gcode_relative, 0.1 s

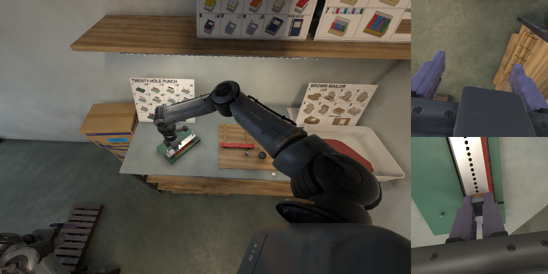R 571 -268 76, 0 2 -100, -98 18 0, 15. L 604 303 151, 0 0 -100, 58 -82 0, 94. Base. Camera 200 -57 812, 30 -44 -85, -82 -57 0

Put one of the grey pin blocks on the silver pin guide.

T1 G91 G1 X0.0 Y0.0 Z0.0 A0.0 B0.0 C0.0 S26.1
